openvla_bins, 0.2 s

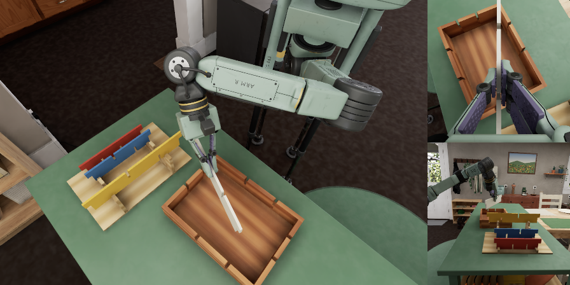R -9 59 634, 22 89 40, -92 33 -23, 5. Camera 1620, 1 -55 -84

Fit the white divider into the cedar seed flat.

150 135 126 128 111 103 0
